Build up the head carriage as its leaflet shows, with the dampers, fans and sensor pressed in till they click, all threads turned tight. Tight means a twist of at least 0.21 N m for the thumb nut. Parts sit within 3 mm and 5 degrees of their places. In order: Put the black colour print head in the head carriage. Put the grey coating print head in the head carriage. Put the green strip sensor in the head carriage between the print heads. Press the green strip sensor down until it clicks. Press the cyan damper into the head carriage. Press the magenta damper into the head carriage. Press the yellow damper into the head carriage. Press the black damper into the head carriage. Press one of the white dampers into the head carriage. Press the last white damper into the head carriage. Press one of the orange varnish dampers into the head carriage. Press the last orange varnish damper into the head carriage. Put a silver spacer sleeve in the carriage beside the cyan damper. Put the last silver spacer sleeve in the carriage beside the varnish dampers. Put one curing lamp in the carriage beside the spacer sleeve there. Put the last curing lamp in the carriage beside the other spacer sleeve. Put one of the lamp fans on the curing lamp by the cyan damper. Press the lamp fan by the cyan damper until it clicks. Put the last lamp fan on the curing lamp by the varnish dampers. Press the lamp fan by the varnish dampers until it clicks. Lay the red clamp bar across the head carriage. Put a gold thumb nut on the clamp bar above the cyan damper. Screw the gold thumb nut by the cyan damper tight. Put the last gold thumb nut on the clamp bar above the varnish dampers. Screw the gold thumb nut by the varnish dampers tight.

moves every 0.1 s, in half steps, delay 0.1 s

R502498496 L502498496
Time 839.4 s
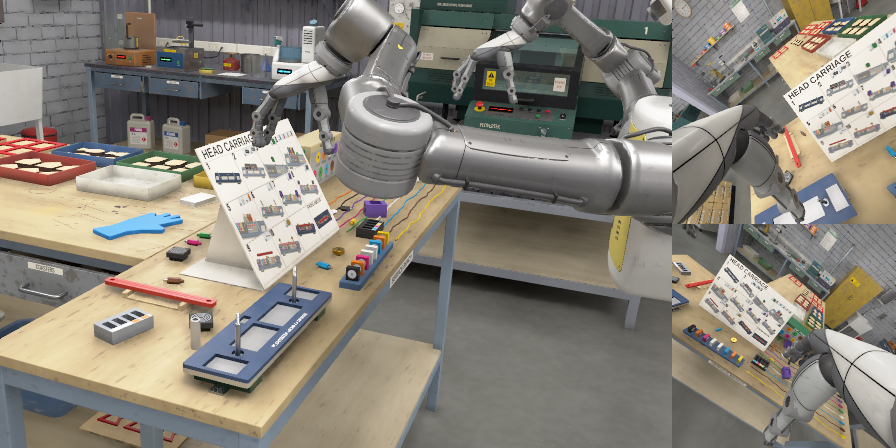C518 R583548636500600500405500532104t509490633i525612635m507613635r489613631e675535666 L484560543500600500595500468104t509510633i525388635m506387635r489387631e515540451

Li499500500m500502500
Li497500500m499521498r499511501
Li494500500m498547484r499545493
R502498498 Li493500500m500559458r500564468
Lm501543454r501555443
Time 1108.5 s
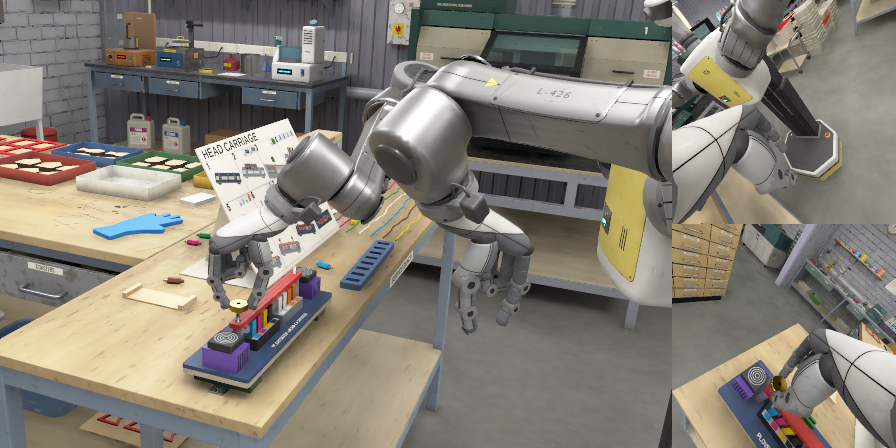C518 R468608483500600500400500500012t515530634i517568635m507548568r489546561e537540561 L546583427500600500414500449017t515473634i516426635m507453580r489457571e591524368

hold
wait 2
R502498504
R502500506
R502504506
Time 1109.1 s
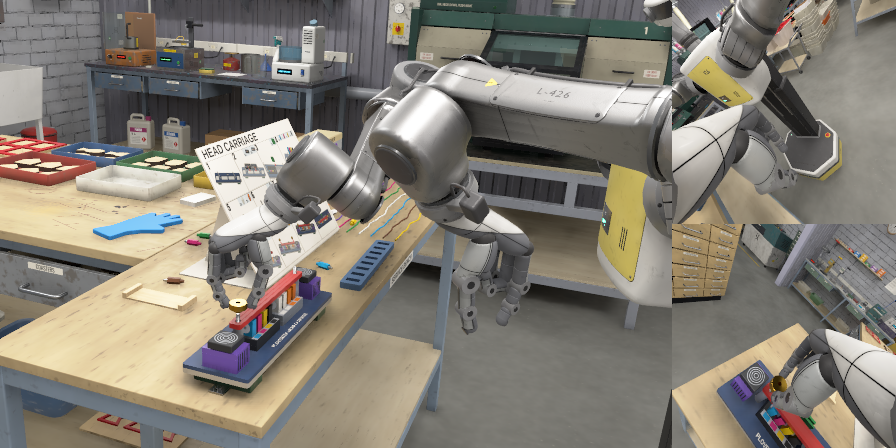C518 R468608484500600500400500500012t515530634i517568635m507548568r489546561e537540562 L546583427500600500414500449017t515473634i516426635m507453580r489457571e591524368

R502506504
R502508502
R504508502
R504508502
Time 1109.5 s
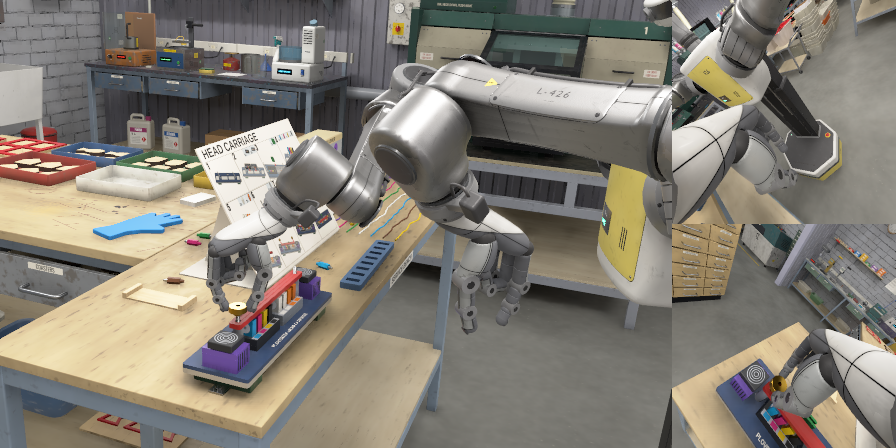C518 R468610484500600500400500500012t515530634i517568635m507548568r489546561e537541562 L546583427500600500414500449017t515473634i516426635m507453580r489457571e591524368

R502508502
R502506502
hold
hold
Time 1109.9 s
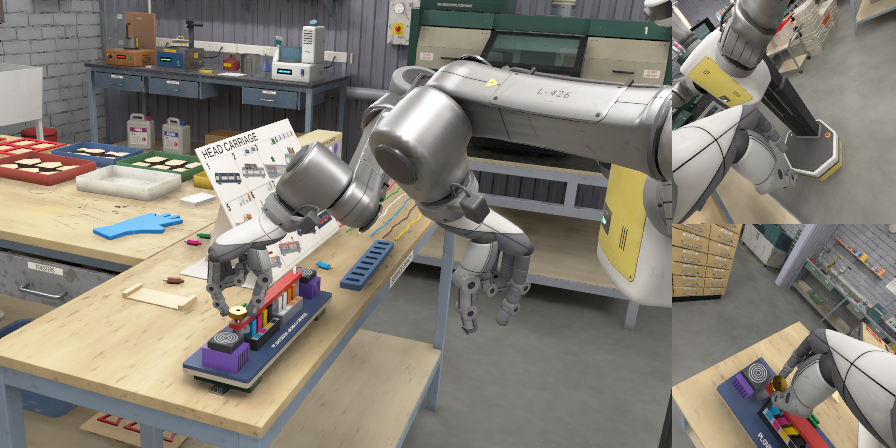C518 R468611484500600500400500500012t515530634i517568635m507548568r489546561e537542562 L546583427500600500414500449017t515473634i516426635m507453580r489457571e591524368

Rt501506499i500495499
R504498502t500499500i500499500
R506498500i500501500
R506498502t500499500
R505498520t500499500i500500499
R502498538t500498500i500500499
R486498533i500502500m500500501e499496514
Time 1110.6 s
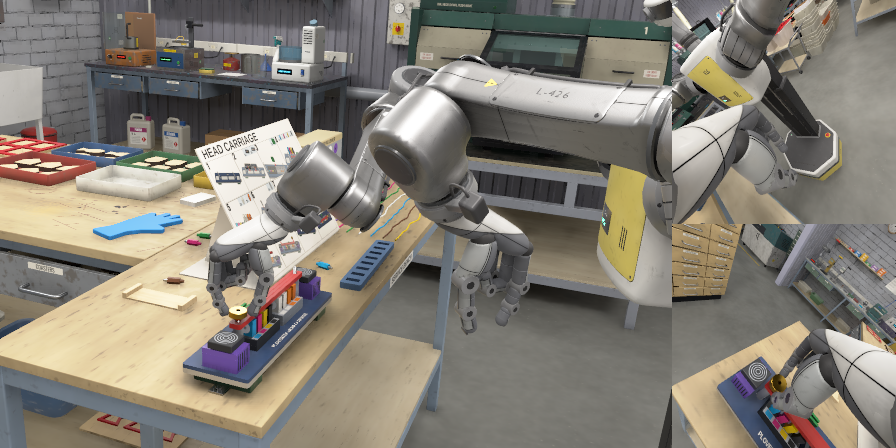C518 R468611486499600500400499500014t515529634i517570635m507548568r489546561e537542566 L546583427500600500414500449017t515473634i516426635m507453580r489457571e591524368

R471496510t500499500i500504500m500499506r500498505e501504482
R479496481m500498508r500499506
R494498460m500499508r500499506
R503496450500500500500m500500506r500499506
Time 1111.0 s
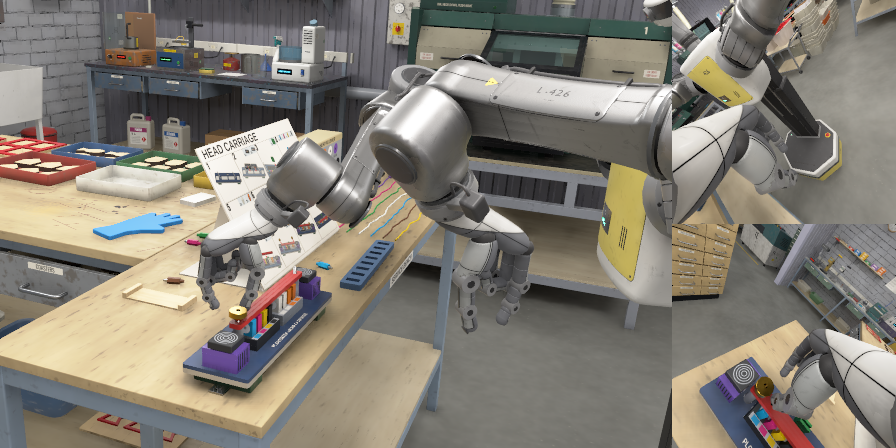C518 R463611487500600501400500501019t514525634i517573635m507546575r489545566e537543561 L546583427500600500414500449017t515473634i516426635m507453580r489457571e591524368

R511498445t501508500m500500502r500499504
R534498464t502514499m500500502
R561500491t502514499e499482518
R551498525t501505499
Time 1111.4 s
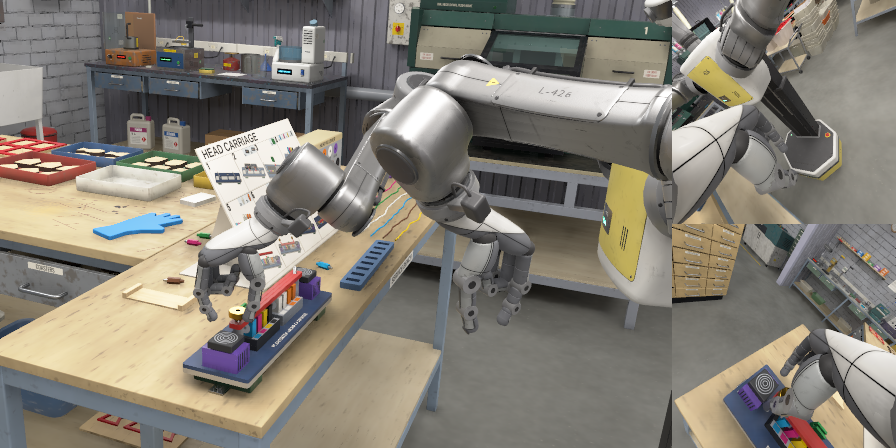C518 R468611478500600500400500500016t515528634i517574635m507546579r489544570e538542557 L546584427500600500414500449017t515473634i516426635m507453580r489457571e591524368

R524496547t500499500r500500501
R505496554i499499500
R495500562
R472498541i498486499
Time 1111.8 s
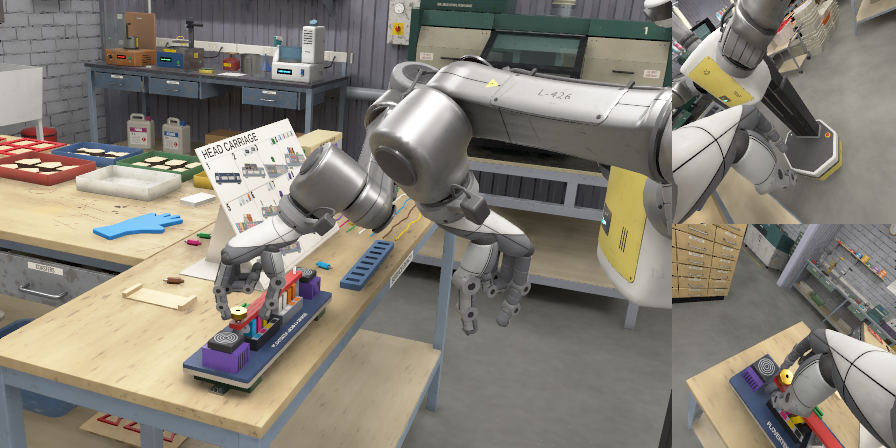C518 R472611485500600500400500500020t515529634i517583636m507546579r489544571e537540567 L546584427500600500414500449017t515473634i516426635m507453580r489457571e591524368

R445496513t500499500i500489499
R455498480i500498500m499501501
R482500459i500501500e505514442
R501498450i500503500e507508438
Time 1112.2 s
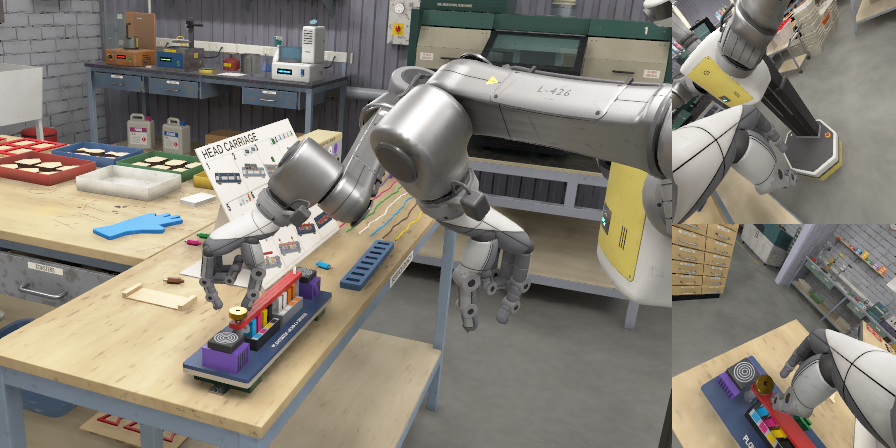C518 R464611487501600500400501500018t514525634i516571635m507547580r489544571e537543561 L546583427500600500414500449017t515473634i516426635m507453580r489457571e591524369

R511498447t501508499e509506442
R536500466t503514499
R559498491t503513498
R549496523t501505499
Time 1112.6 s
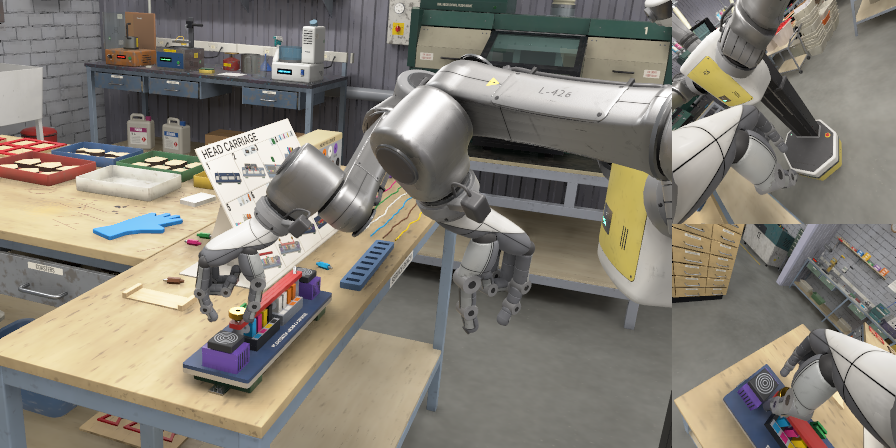C518 R468611478500600500400500500017t515528634i516573635m506547580r489544571e538542557 L546584427500600500414500449017t515473634i516426635m507453580r489457571e591524368

R524496545t500499500
R507498554
R497500560i499492499
R472500541i499486499e499504510
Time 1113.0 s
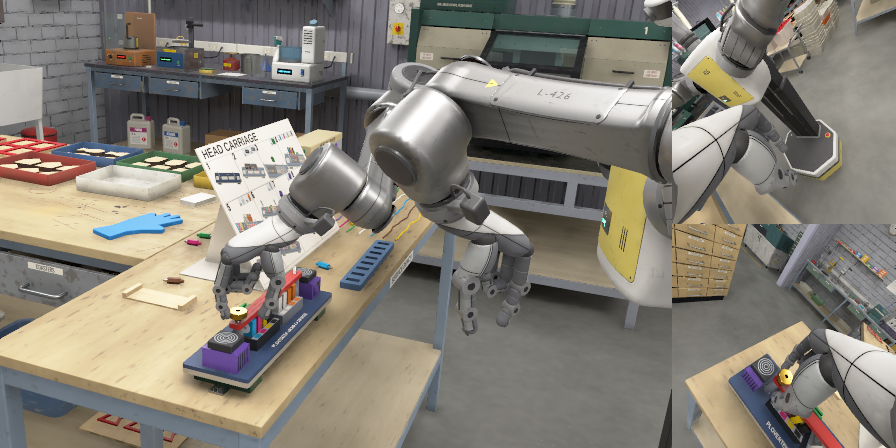C518 R472611485500600500400500500020t515529634i516583636m506547580r489544571e537541567 L546584427500600500414500449017t515473634i516426635m507453580r489457571e591524368

R445498513i500489498e502512470
R455498480i499498499
R482498457i500501500
R499496450
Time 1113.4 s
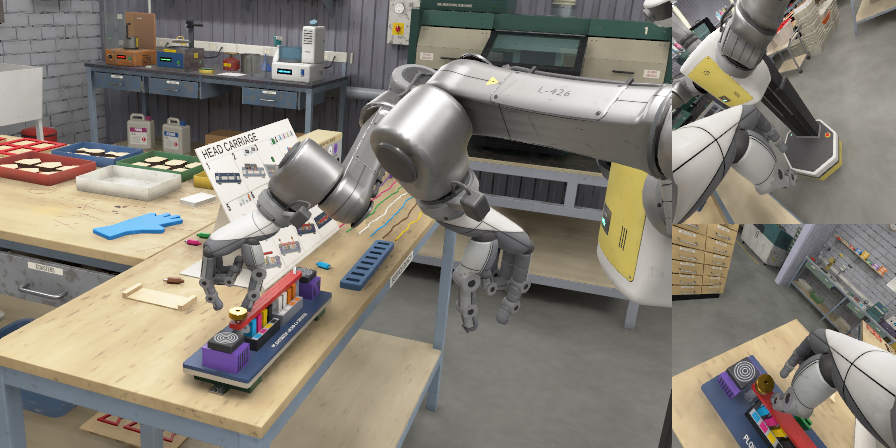C518 R464612487501600501400501500018t514525634i516571635m506547580r489544571e537543561 L546583427500600500414500449017t515473634i516426635m507453580r489457571e591524369

R511498447i500502501
R534498466t502514499
R559500491t502513499e499484518
R549498525t501504500
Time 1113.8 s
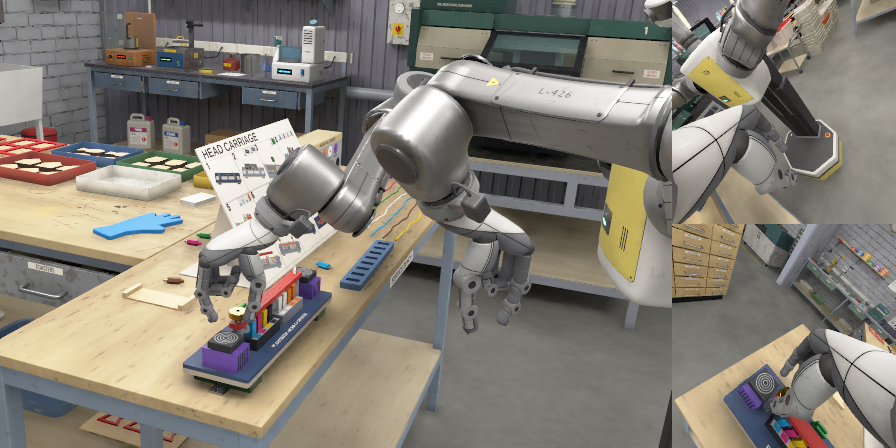C518 R468611478500600500400500500017t515527634i517574636m506547580r489544571e538542557 L546584427500600500414500449017t515473634i516426635m507453580r489457571e591524368

R526496545t500499500
R507498554
R499500560i499491498
R488498539i499485498
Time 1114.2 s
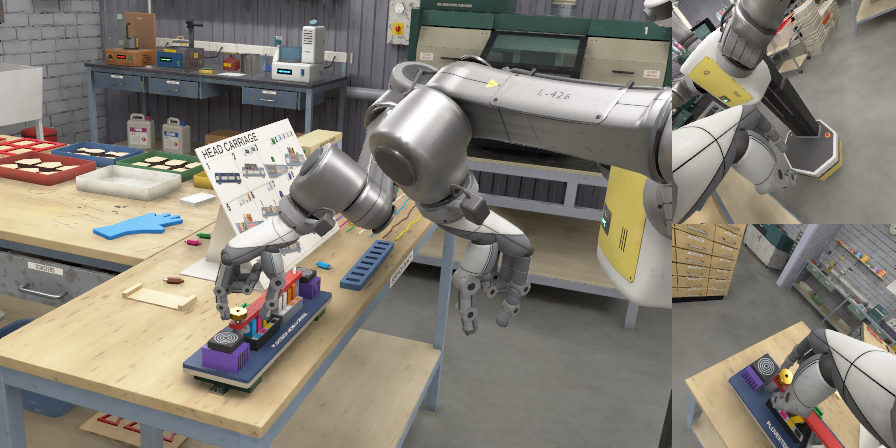C518 R472611485500600500400500500021t515528634i517584637m506547580r489544571e537541567 L546584427500600500414500449017t515473634i516426635m507453580r489457571e591524368

R475496515i500488498
R480498501i499498500
R492500498i499502500
hold
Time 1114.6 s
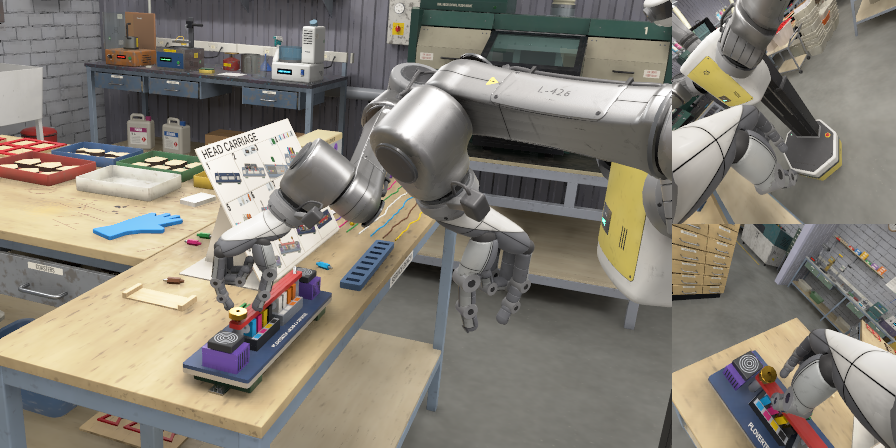C518 R468611489500600500400500500015t515528634i517571635m506547580r489544571e537542567 L546583427500600500414500449017t515473634i516426635m507453580r489457571e591524368

hold
hold
hold
R486498501e501502484
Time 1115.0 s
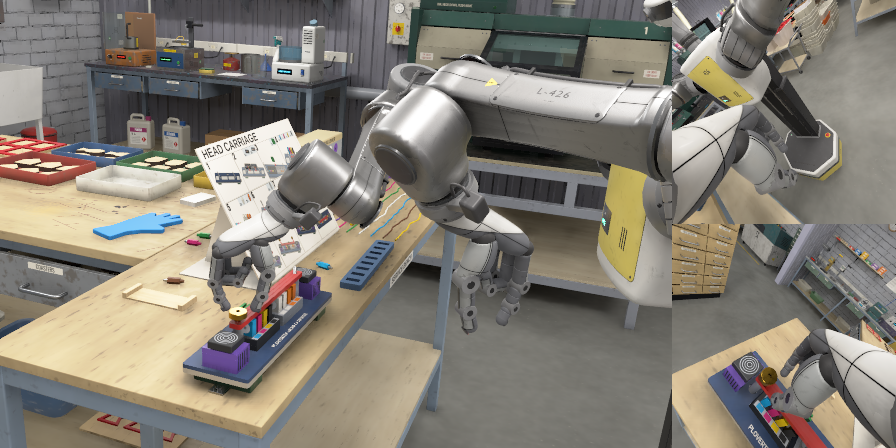C518 R468611489500600500400500500016t515528634i516573635m506547580r489544571e537542567 L546583427500600500414500449017t515473634i516426635m507453580r489457571e591524368

R470498498
R477496483
R494498464
R503496452
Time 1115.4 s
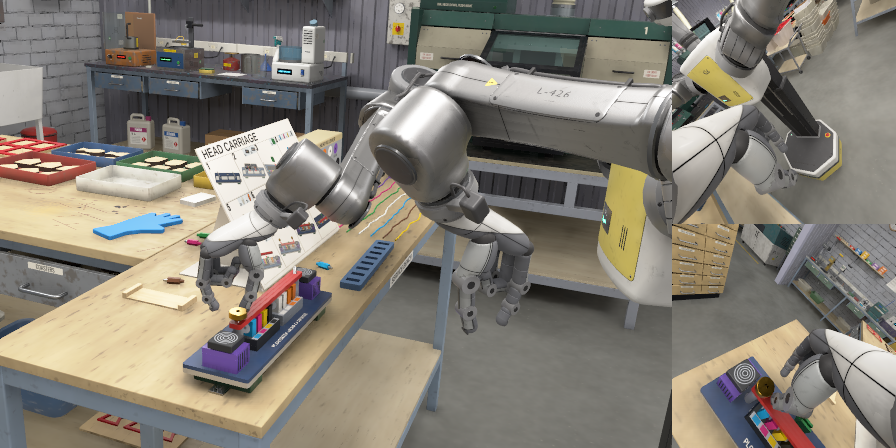C518 R463611487501600501400501501019t514525634i516573635m506548580r489544571e537543561 L546583427500600500414500449017t515473634i516426635m507453580r489457571e591524368

R513498443
R536498460t502514499e505496478
R559500489t502514498e499486518
R549498525t501504499e496482540
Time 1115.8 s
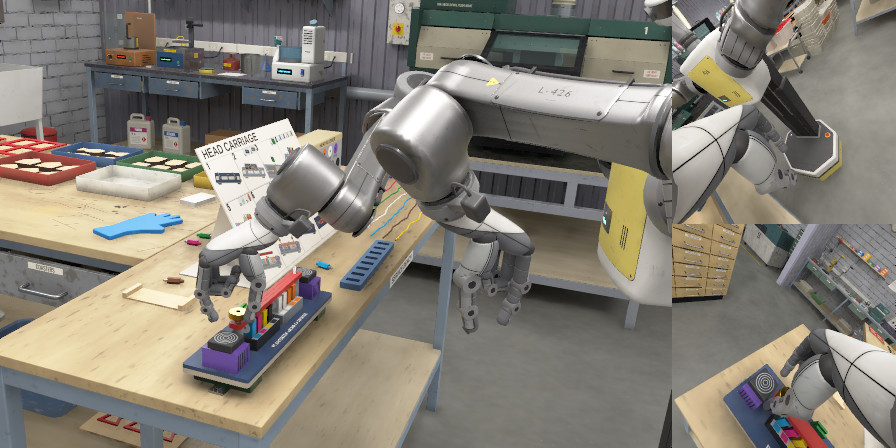C518 R468612478500600500400500500017t515527634i516573635m506548580r489544571e538542557 L546584426500600500414500449017t515473634i516426635m507453580r489457571e591524368

R526496547t500499500
R507496556
R497500562i499493499
R472498541i499486498
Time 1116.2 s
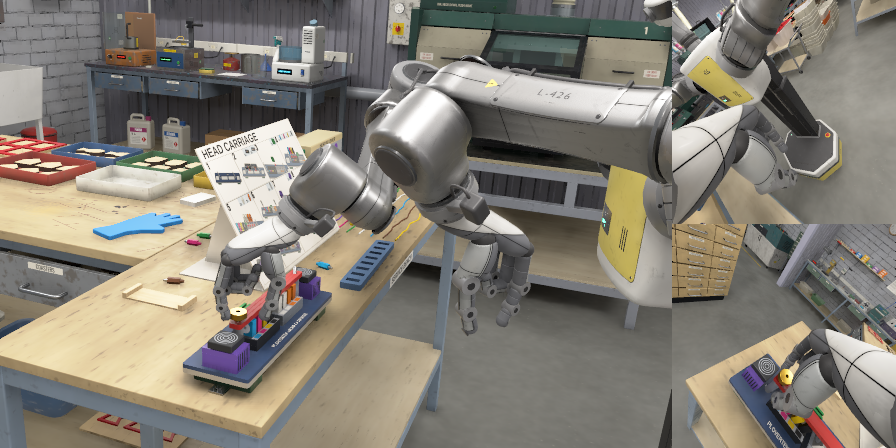C518 R472611485500600500400500500020t515528634i516583636m506547580r489544571e537540567 L546584427500600500414500449017t515473634i516426635m507453580r489457571e591524368

R445496513i500490499
R455498480i499498500
R482500459
R499498450i500502500e507512438
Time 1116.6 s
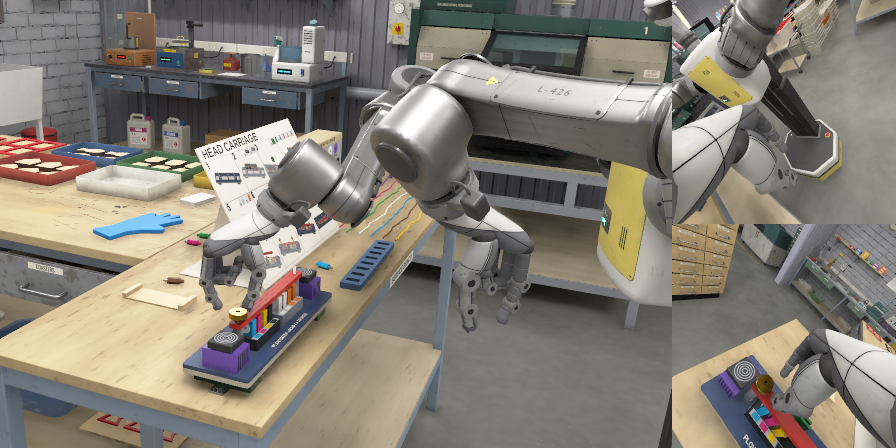C518 R464612487501600501400501500018t514525634i516572635m506547580r489544571e537543561 L546583427500600500414500449017t515473634i516426635m507453580r489457571e591524369

R511498447i500501500e509504440
R536500466t502514499e503496476
R561500491t502514498
R549496525t501504499
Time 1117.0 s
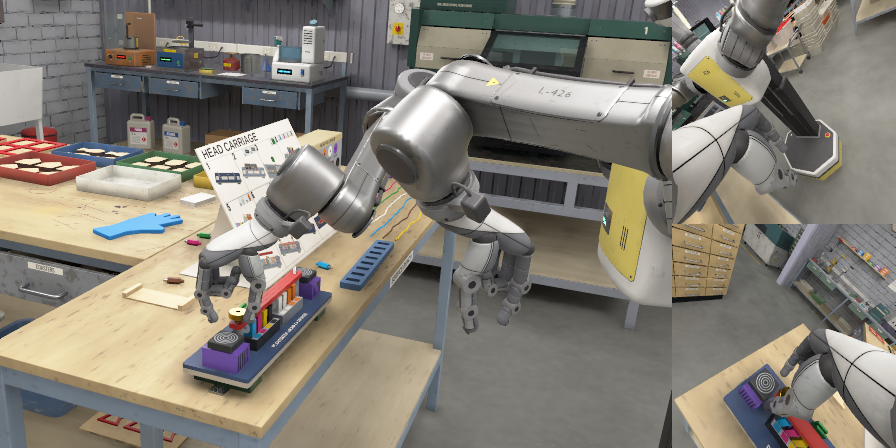C518 R468612478500600500400500500017t515527634i516573635m506547580r489544571e538542557 L546584427500600500414500449017t515473634i516426635m507453580r489457571e591524368

R524494545t500499500
R507498556
R497500560i498492499
R472498541i499485498e499504510
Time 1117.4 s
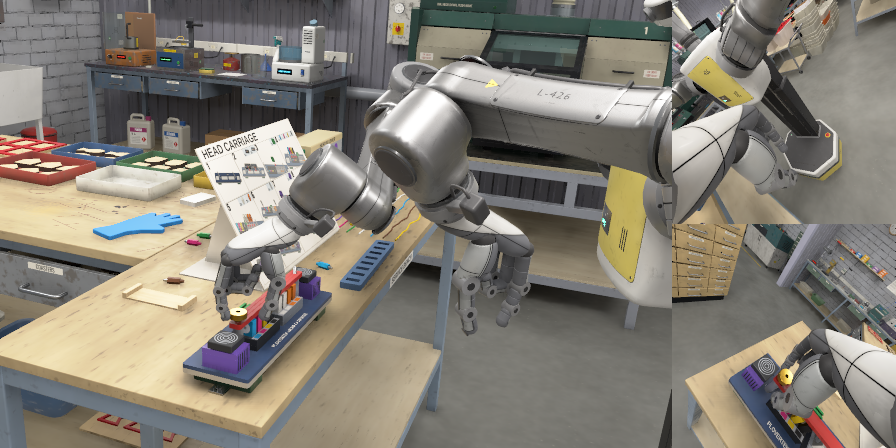C518 R472612485500600500400500500021t515528634i516583636m506547580r489544571e537541567 L546584427500600500414500449017t515473634i516426635m507453580r489457571e591524368

R445496513i500490498e502510470
R453498479i500498500
R480500457i500501500
R501498450i500502501
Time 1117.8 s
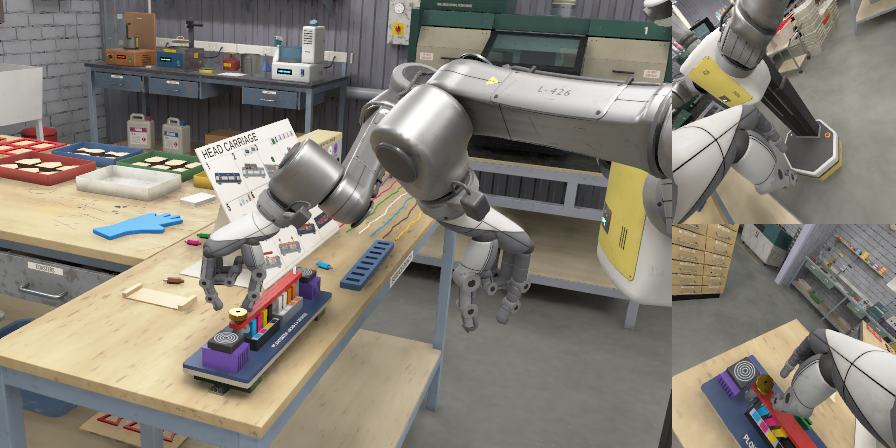C518 R464612487501600500400501500019t514525635i516572635m506547580r489544571e537542560 L546583427500600500414500449017t515473634i516426635m507453580r489457571e591524369

R511498447
R536500466t503514498
R561500491t503514499
R551498525t501505500e496480542
